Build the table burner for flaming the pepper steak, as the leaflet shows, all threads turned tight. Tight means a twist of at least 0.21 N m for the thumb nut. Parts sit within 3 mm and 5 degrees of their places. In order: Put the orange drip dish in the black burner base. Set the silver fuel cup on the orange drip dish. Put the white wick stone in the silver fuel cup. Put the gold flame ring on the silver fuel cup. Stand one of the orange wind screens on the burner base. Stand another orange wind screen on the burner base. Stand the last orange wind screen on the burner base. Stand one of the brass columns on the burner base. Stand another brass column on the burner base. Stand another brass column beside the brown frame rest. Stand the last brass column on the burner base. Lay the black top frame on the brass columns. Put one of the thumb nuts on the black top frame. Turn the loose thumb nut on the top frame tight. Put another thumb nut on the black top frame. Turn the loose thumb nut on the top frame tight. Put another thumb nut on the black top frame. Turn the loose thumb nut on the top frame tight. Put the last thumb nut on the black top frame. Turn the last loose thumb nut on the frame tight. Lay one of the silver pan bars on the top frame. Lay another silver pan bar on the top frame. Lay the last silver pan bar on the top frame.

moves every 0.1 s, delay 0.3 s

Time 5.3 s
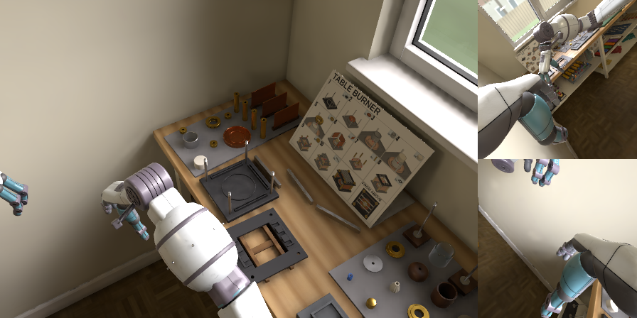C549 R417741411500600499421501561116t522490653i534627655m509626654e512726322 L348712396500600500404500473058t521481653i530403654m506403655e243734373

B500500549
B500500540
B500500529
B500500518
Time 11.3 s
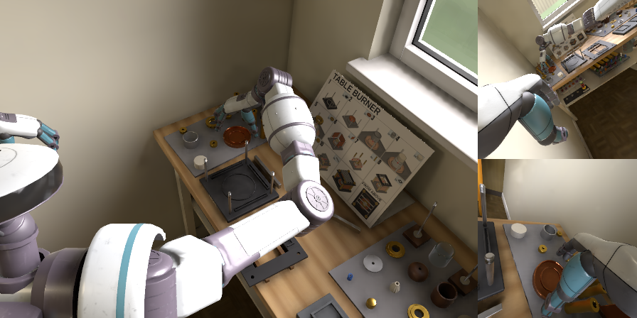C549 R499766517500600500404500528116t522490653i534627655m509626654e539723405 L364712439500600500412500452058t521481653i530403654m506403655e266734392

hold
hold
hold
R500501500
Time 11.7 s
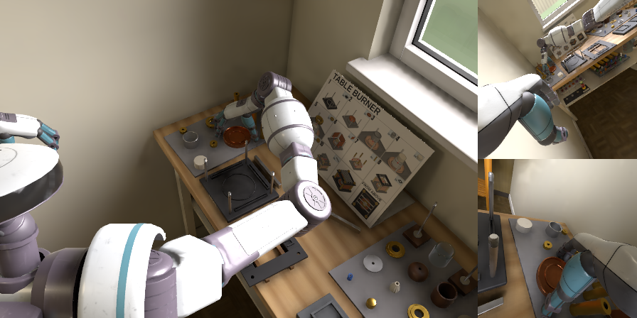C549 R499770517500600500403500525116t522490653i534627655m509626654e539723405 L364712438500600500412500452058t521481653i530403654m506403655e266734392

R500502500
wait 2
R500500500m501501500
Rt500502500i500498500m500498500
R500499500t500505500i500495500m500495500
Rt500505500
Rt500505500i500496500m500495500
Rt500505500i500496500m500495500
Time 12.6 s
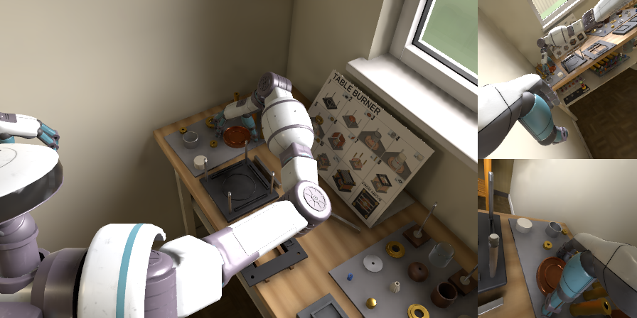C549 R498770517500600500403500525111t522493653i534624655m509624654e539723405 L364712439500600500412500452058t521481653i530403654m506403655e266734392

Rt500505500i500495500m500495500
Rt500505500i500496500m500495500
Rt499500500i500496500m500495500
Ri500496500m500499500
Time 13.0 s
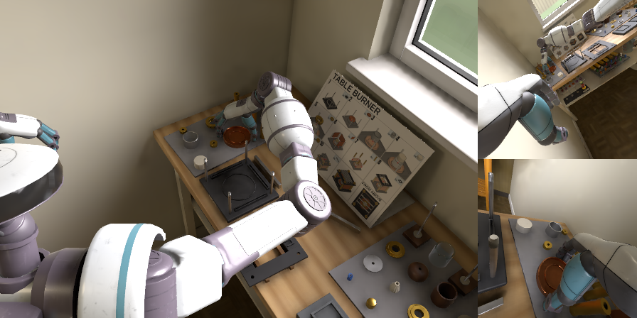C549 R499769517500600500403500525098t522499653i534618655m509618654e539723405 L364712439500600500412500452058t521481653i530403654m506403655e266734392

Rt500505500i500499500m500498500
Rt501517501i500496501m500495500
Rt501526501i499492501m500490500
Rt501526500i499489501m500488499
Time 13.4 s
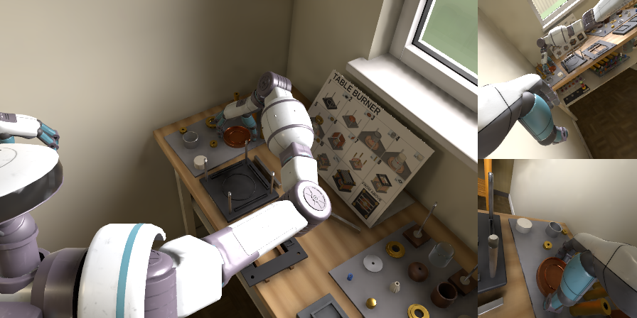C549 R498769517500600500403500525095t521499653i534614655m509615654e539723405 L364712439500600500412500452058t521481653i530403654m506403655e266734392

Ri499488501m500486499
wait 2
R500488500
R500473500
R500455500
R500445499
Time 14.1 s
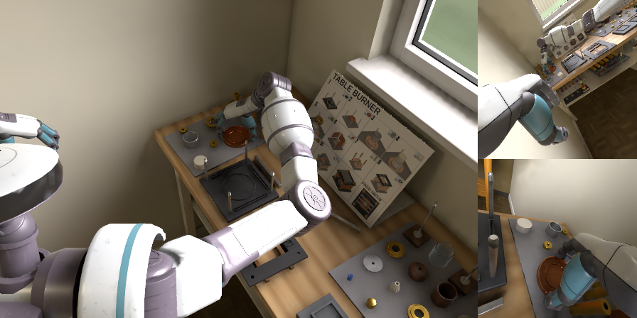C549 R498769517500600500403500525091t522503654i534615655m509615654e539723405 L364712439500600500412500452058t521481653i530403654m506403655e266734392

R500439496500498500500
R501442489500495500500e508476504
R501456476499489500500e512481497
R502470464499483500500
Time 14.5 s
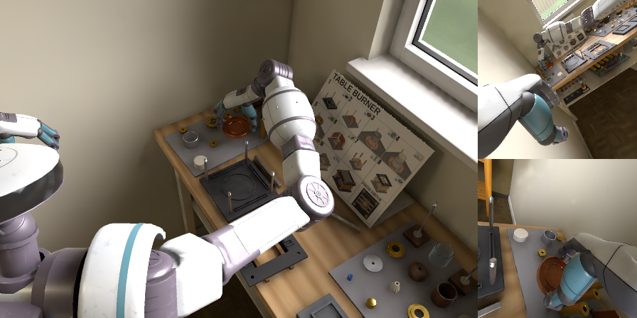C549 R498751517500600500403500525091t522503654i534615655m509615654e541716407 L364712439500600500412500452058t521481653i530403654m506403655e266734392

R502487457499480500500
R502496455500479500500
R502503455499479500500
R501505455499478500500
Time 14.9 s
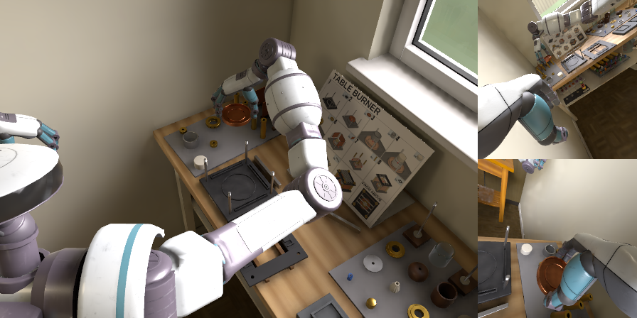C549 R499735506501600500400501508091t522503654i534615655m509615654e546711404 L364712439500600500412500452058t521481653i530403654m506403655e266734392

R501504456499478501500
R501505455498479501500e513500481
R502505455498479500500e515494480
R502508455499479500500e518487478
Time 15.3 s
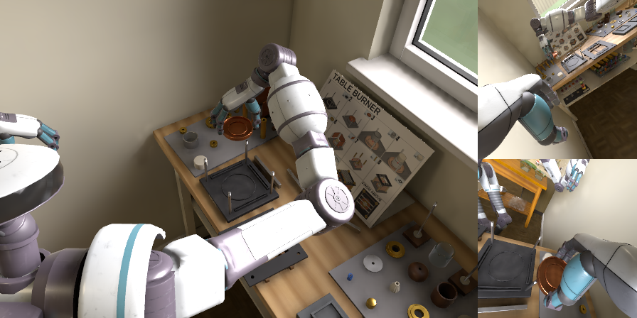C549 R499736488501600501402501479091t522503654i534615655m509615654e552713396 L364712439500600500412500452058t521481653i530403654m506403655e266735392

R502517456499479500500e516491478
R502528459499481500500e513499477
R501543470499486500500e507509482
R501551483499492500500e503513486
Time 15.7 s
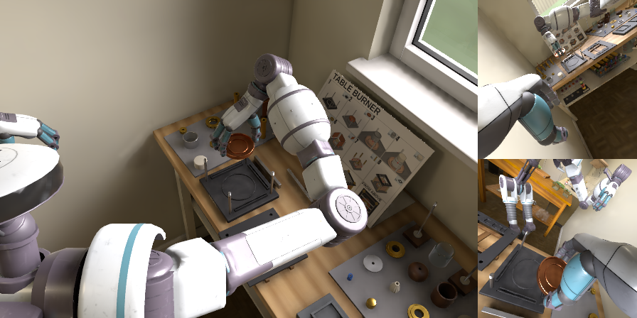C549 R500738470501600501412501452091t522503654i534615655m509615654e559709386 L364712439500600500412500452058t521481653i530403654m506403655e266734392

R500547493498496501500e499514493
R500534498
R500518500
hold
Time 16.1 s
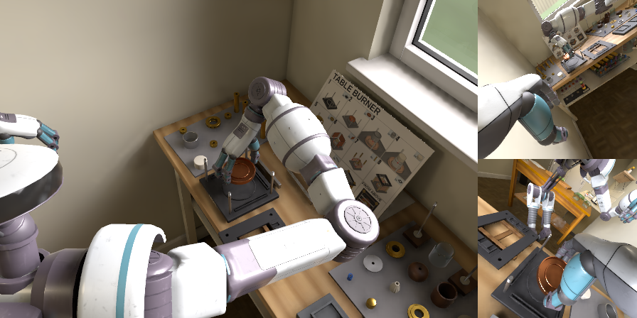C549 R501755460501600500422501437091t522503654i534615655m509615654e560713380 L364712438500600500412500452058t521481653i530403654m506403655e266734392

hold
hold
hold
R499506500501500499500
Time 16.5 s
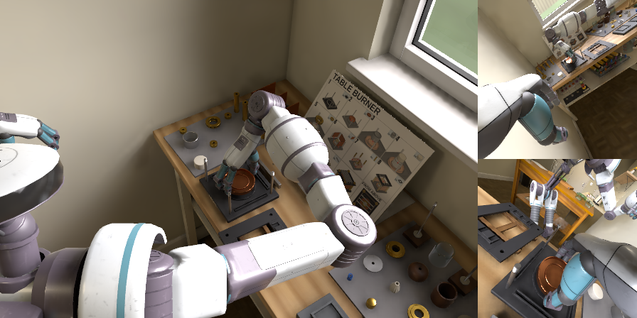C549 R501761460500600499422499437091t522503654i534615655m509615654e560715380 L364712439500600500412500452058t521481653i530403654m506403655e266734392

R498511499
R498512499
R499508500
R500506500
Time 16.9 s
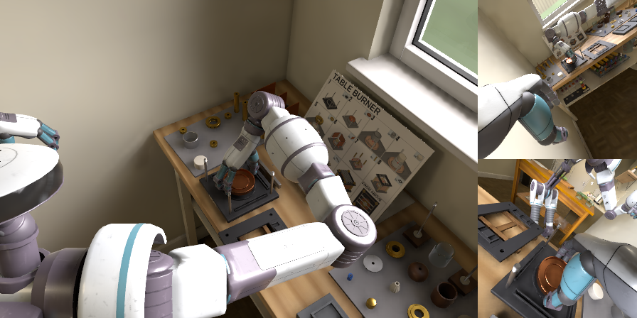C549 R500763460501600500422501437091t522503654i534615655m509615654e560716380 L364712439500600500412500452058t521481653i530403654m506403655e266734392

R500505500
hold
hold
R501501500t500512500i500494500m500493500
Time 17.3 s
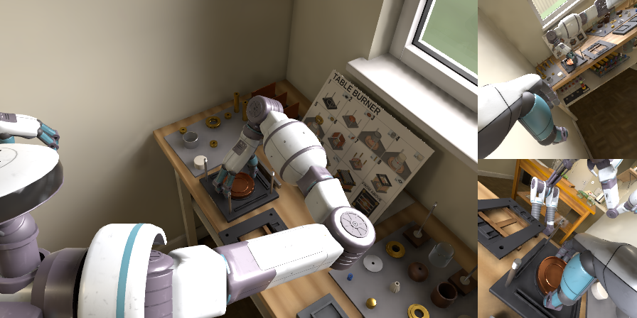C549 R500766460501600500422501437091t522503654i534615655m509615654e560717380 L364712439500600500412500452058t521481653i530403654m506403655e266734392

R501500500t500501500i500501500m500500501
Rt500499500m500501500
R500500500m500501500
Ri500501500
R500498500t500499500m500501500
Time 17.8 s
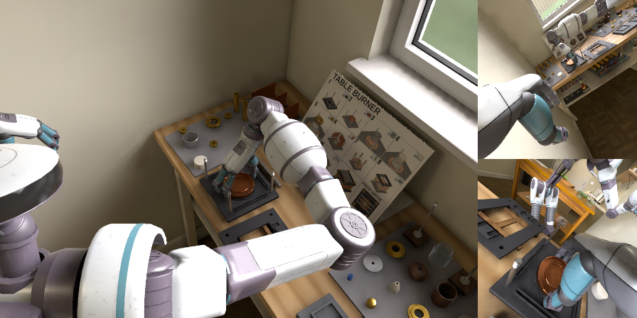C549 R500766460500600500422500437094t522502653i534616655m509616655e560717380 L364712439500600500412500452058t521481653i530403654m506403655e266734392

R500489500t500496500i500505500m500505500
R500476500t500495500m500505500
R500460500i500502500m500503500
R499450499t500498500e503483506
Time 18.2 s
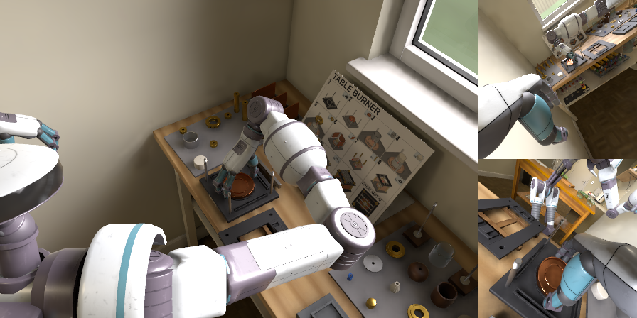C549 R500766459501600500422501437097t522500653i534617655m509618654e560716380 L364712439500600500412500452058t521481653i530403654m506403655e266734392

R498444501e502481508
R496445504500502500500t500502500m500498500
R487456516499507501500t500505500i500496500m500495500
R477472528499513501500t500508500i500493500m500492500
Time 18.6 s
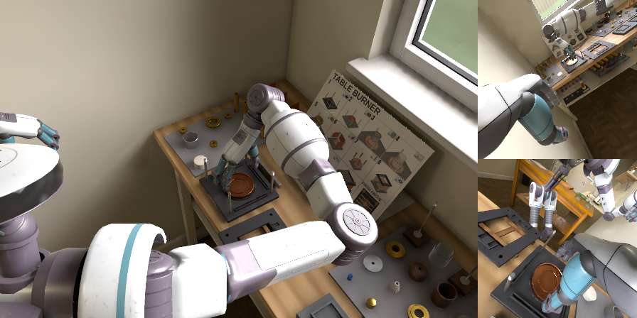C549 R500749459501600501422501437105t522496653i534621655m509622654e561710382 L364712439500600500412500452058t521481653i530403654m506403655e266734392

R468493537499517500500t499510500i500490500m500490500
R465509541500519500500t499511500i500490500m500489500
R464519542500519500500t500510500i500489500m500489500
R465520542501519500500t500502500i499500500m500499500e480511523
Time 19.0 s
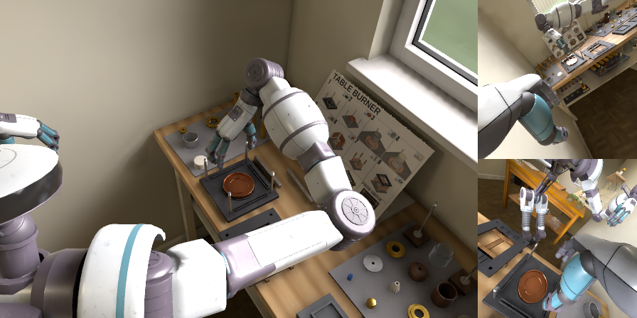C549 R494733467500600500415500447093t522502653i534615655m509615654e556709391 L364712438500600500412500452058t521481653i530403654m506403655e266734392

R465520542501519500500t501509500i500497500m500496500e480510521
R465521542501520501500t500500499e479511520
R464521542501520501500t500502500
R465521542502519500500t500502500i500499500
